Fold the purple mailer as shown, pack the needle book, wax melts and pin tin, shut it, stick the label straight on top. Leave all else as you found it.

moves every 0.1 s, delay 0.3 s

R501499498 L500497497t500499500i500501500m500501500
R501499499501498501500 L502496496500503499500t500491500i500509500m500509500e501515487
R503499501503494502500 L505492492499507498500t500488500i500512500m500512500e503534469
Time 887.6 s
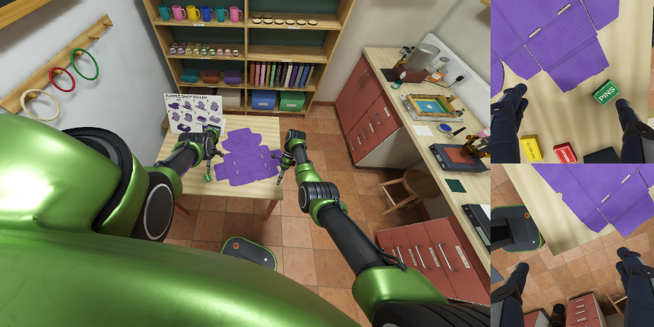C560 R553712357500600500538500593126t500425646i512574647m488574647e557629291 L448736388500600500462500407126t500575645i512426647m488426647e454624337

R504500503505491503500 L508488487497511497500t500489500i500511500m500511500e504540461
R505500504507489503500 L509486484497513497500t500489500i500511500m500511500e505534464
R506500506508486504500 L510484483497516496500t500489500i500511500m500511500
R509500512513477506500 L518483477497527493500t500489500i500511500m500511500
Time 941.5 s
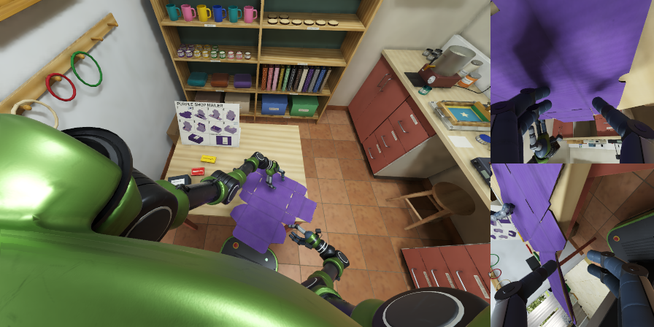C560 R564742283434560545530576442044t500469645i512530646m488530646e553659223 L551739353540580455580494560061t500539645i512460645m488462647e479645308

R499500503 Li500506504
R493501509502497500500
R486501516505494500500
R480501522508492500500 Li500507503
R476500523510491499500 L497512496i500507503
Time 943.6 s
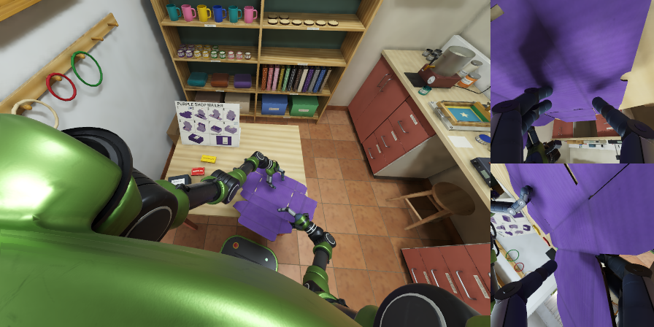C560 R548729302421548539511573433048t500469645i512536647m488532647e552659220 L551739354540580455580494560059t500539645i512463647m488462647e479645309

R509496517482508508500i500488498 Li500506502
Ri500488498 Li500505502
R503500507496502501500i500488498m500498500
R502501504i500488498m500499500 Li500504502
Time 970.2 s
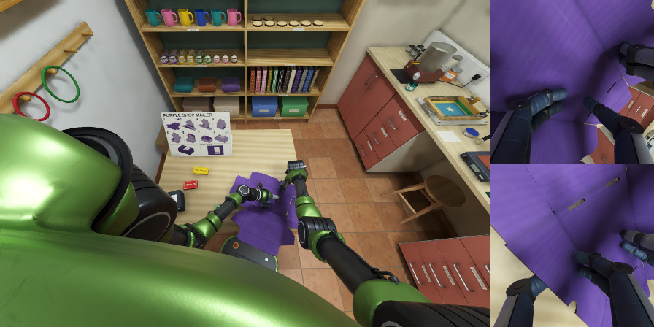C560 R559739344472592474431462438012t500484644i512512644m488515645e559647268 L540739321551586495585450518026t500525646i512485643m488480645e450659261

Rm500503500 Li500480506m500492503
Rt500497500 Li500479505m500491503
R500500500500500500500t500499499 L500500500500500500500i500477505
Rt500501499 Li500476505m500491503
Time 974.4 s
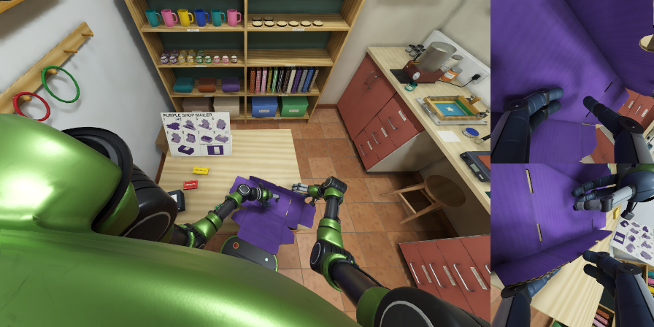C560 R575729336426560531445420523032t500474646i512524646m488524647e570654252 L540739322552586495585450517030t500525646i512479645m488476646e450659262

hold
hold
hold
hold
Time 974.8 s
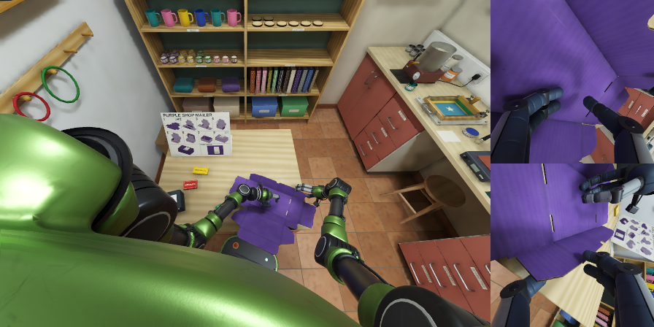C560 R579731337426559532446419523033t500474646i512524646m488524647e572653253 L540739322551586495585450517031t500525646i512479645m488476647e450659262

R500500502
R500501503
R500501504
hold
R499501502
hold
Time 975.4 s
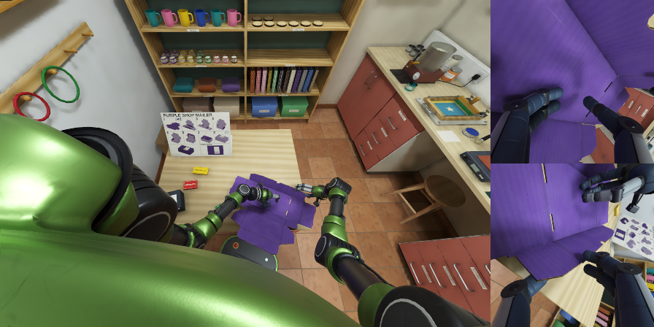C560 R579731337426559532446419523032t500475646i512524646m488524647e572653254 L540739322552586495585450517031t500525646i512479645m488476647e450659262

hold
hold
R511497501506500503500t500497500i500503500m500503500 L497504495i500455500
R521495500511499506500t500489500i500512500m500511500 L497494496
R532497494511499507500t500487500i500514500m500514500 L495489497500503500500
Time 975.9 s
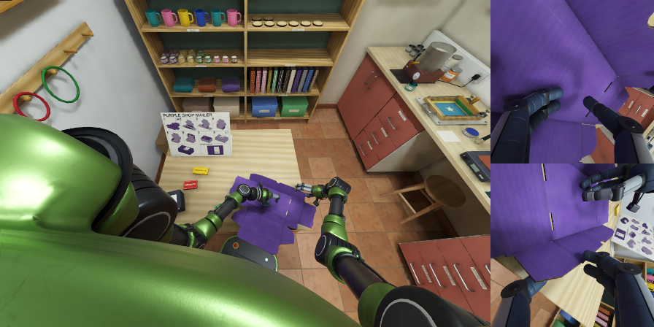C560 R579732337426559532446419523032t500475646i512524646m488524647e572652254 L540739322552586495585450517031t500525646i512479645m488476647e450659262

R536501486507500507500m500511500 L493487500502507502500i500461500m500493501
R529506483501501507500 L488488507506516507500i500470500m500505499
R517508484496501506500 L483489514510525513500i500481500m500509498
R503507491 L477489521512532519500i500493500m500509498
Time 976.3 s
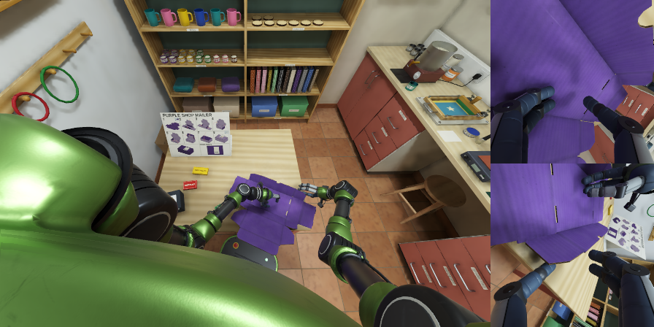C560 R587731335422550536451414515055t500463646i512536646m488536647e576651253 L539735321551586495586450514046t500525646i512458648m488465649e448658259

R493504497496500502500 L474490525512535523500i500517501m500506498
R479501503 L477498521510531522500i500531500
R470499507 L482509515507523518500i500530499
R473499506 L490519507504514512500i500520498
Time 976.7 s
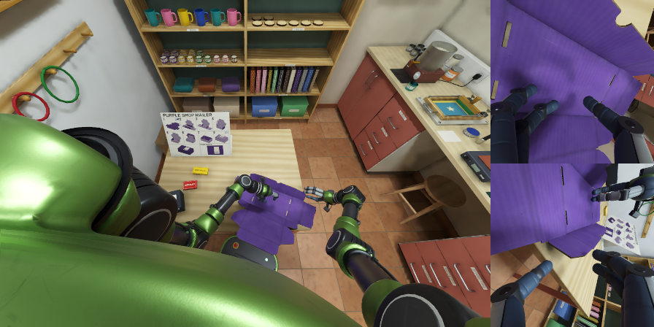C560 R591733332419547535457412518059t500462646i512538646m488538647e581649256 L533732326534594492592466482049t500525646i512444648m488475647e453659265

R481497501 L496525502i500510498
R484492488 L499526500
R481487475 L500524500i500502500
R474484471 L499517500500500500500
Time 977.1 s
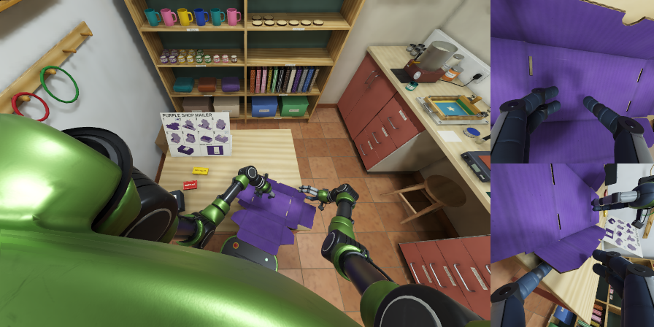C560 R583733334419547535456412519059t500462646i512538646m488538647e577651254 L529737330517598493590482461033t500525646i512474647m488476646e458658272

R469484474
R464486485t500500499 Lm500497502
R462489497 Li500496503m500495503
R461494509 Li500495504m500494504
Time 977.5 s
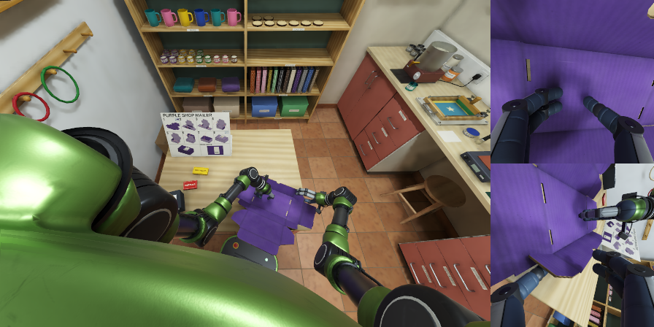C560 R577729328419548535456412519060t500461646i512538646m488538647e571655246 L529741331516599494590483461029t500525646i512479645m488479644e459658274

R463499518 Li500494504m500493504
R470505526t500501500 Li500493505m500492505
R478508529 L501511497i500492505m500491505
R487508525 Li500491505m500490505
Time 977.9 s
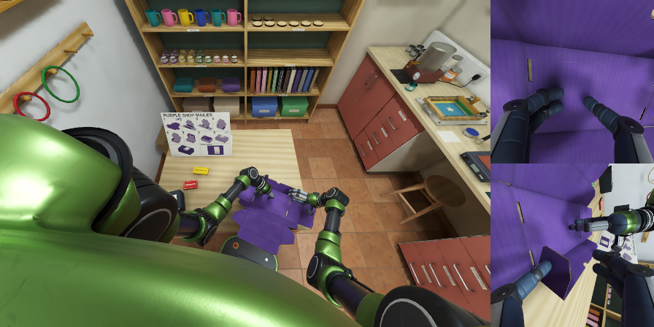C560 R566726327419548535456412519061t500460645i512538646m488538647e564657239 L529741332515599494591484461028t500525646i512480644m488480644e460658275

R495506516
R503501502t500501501 Li500490504m500489504
R509497489 Li500490504m500488504
R518494478 Li500489504
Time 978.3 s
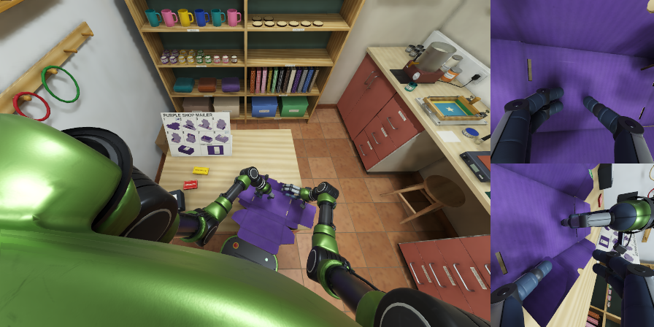C560 R559728335419547535457412519060t500461645i512538646m488538647e565656244 L529740332515599494591484461029t500525646i512479646m488480646e460658275

R526493472 Lm500487504
R531493468500499500500t500499500 Li500488504m500487504
R534494466499498500500 Lm500486504
R534498459498494501500 Li500488505
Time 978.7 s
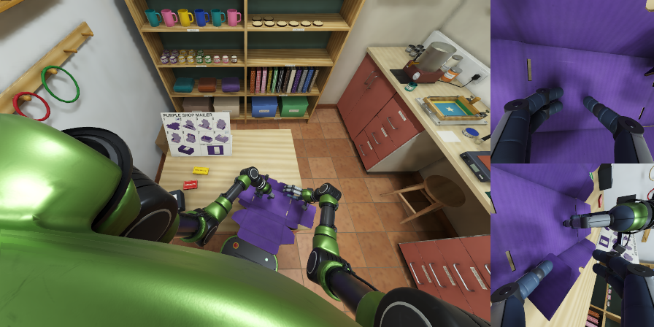C560 R562727332419547535456412519059t500462646i512538646m488538647e565656243 L529740332515599494591484461029t500525646i512479646m488479646e460658275

R533501452497491501500 Li500487505m500486505
R526505445496489502500 Lm500485505
R516508440496489501500 Li500487504m500485504
R501513437496490501500 Lm500485504
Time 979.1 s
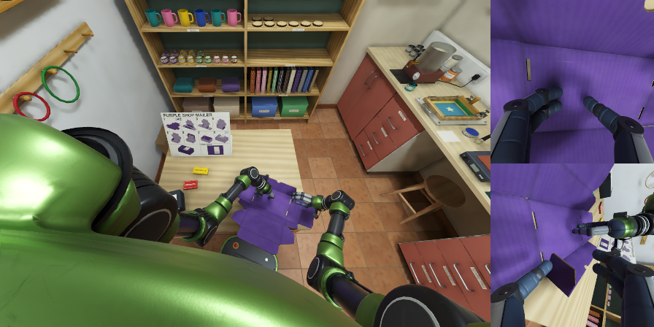C560 R574725318417547531456412518060t500461646i512538646m488538647e565658237 L529740332515599494591484461030t500525646i512478646m488478646e460658275

R489516437497491501500 Li500487504
R482516442497492501500 Li500487504m500484504
R481514451498494501500
R482511466498496500500 Li500486504
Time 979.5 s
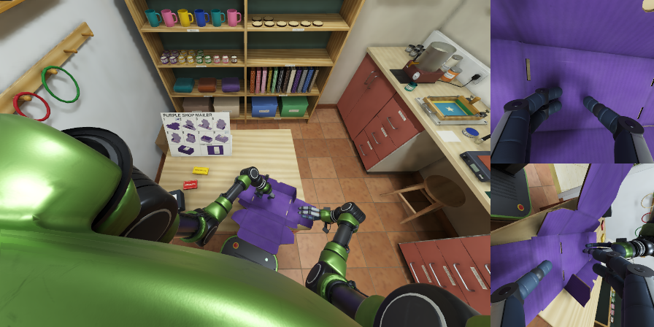C560 R577728300414547521455412517060t500461646i512538646m488538647e563658233 L529740332515599494591484461031t500525646i512477647m488477646e460658275

R483508481499497500500
R480505497499498500500 Lm500483504
R477502509
R479500517 Li500485503m500483503
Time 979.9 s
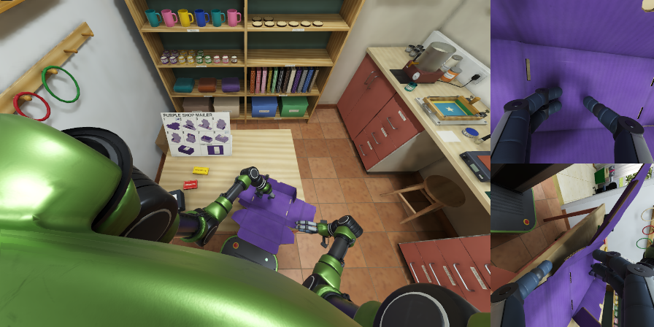C560 R571732285413547514455412516060t500461646i512538646m488538647e556659224 L530740332515599494591484461031t500525646i512477647m488477647e460658276

R484497521
R494492526 Lm500482503
R500487531
R500483534
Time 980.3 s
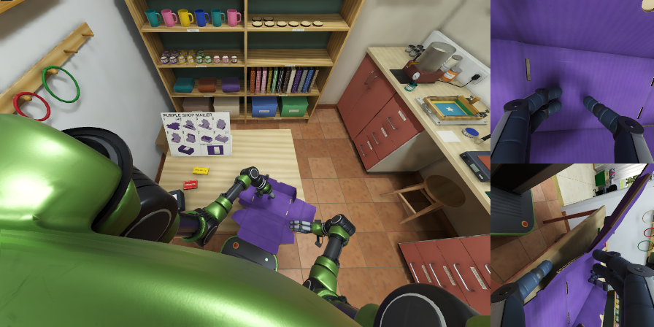C560 R564733288413547513455412515060t500461646i512538646m488538647e554659222 L530740332515599494591484461031t500525646i512476646m488477646e460658276

R496480534
R486481532
R476483528t500501499 Li500486504
R467490523
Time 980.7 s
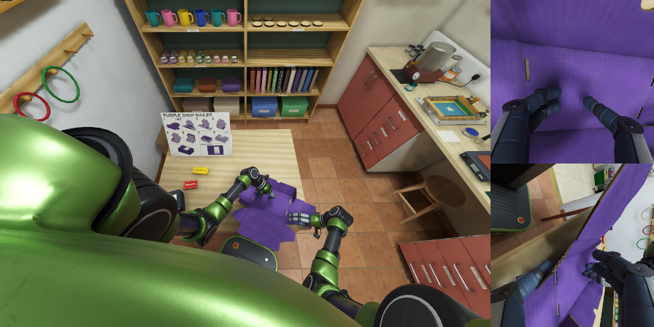C560 R563728297413547513455412515061t500460646i512538646m488538647e557659227 L530740332515599494591484461032t500525646i512476646m488476646e460658276

R462498517
R460507509t500502500
R463513502t500502500 Lm500482504
R472514498
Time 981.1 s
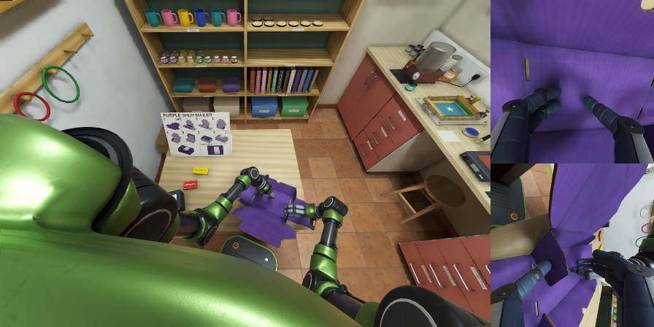C560 R556724304413548513454412515061t500460645i512538646m488538647e557659228 L530740332515599494591484461032t500525646i512476646m488476646e460658275

R484511496
R498504498
R511497500
R524491501t500500501
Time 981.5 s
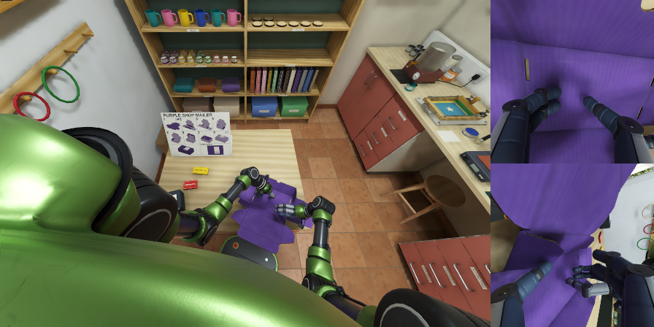C560 R546727305413547513455412515059t500462645i512538646m488538647e556659225 L530740332515599494591484461032t500525646i512476646m488476646e460658275

R534488500t500499501
R539488498
R539490496
R528493497
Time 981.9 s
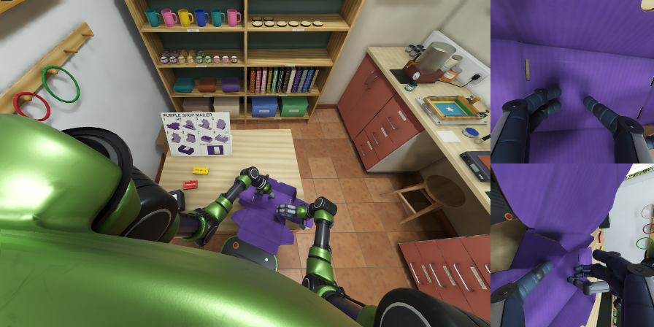C560 R551726304413547513455412515059t500462646i512538646m488538647e556659226 L530740332515599494591484461032t500525646i512476646m488476646e460658275

hold
hold
hold
hold
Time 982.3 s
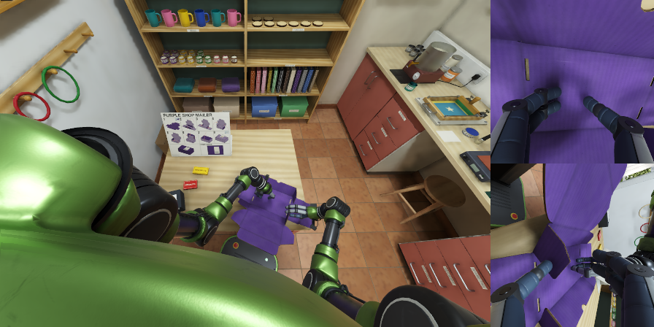C560 R561723303413547513455412515060t500461646i512538646m488538647e558659228 L530740332515599494591484461032t500525646i512476646m488476646e460658275

Li500486505
Lm500481505
R500498501 L497511498
R500492501e500491500 L497505498i500486504m500481504e501491502
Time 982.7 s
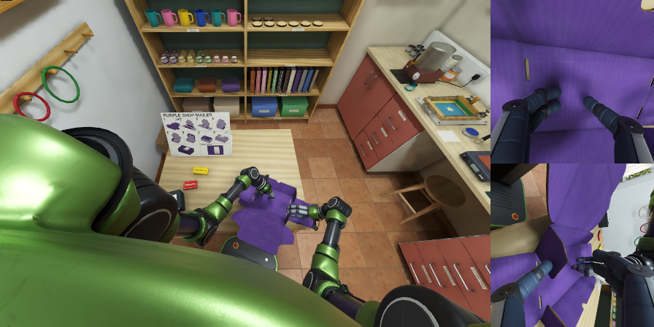C560 R561723303413547513455412515060t500461646i512538646m488538647e558659228 L530740332515599494591484461032t500525646i512476646m488476646e460658275

R500483501e500482500 L497496499e501482503
R500475502e500475500 L497487499e501474502
R499473501e500472501 L497480499e501472502
R499477499e501475501 L498479499i500500499m500498499e501475501
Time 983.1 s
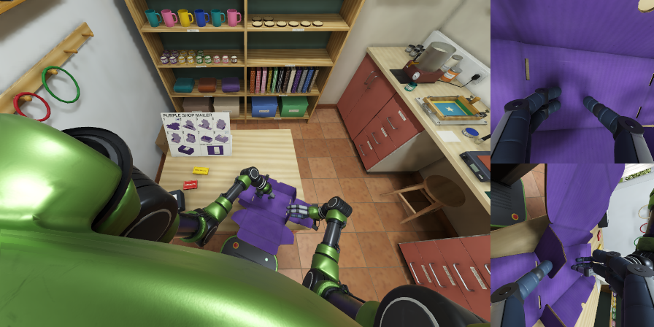C560 R561722303413547513455412515060t500461646i512538646m488538647e558659228 L530740331515599494591484461033t500525646i512475648m488475648e459659275

Li500510497m500513497
Li500512497m500516497
Li500509497m500512497
Lm500506498
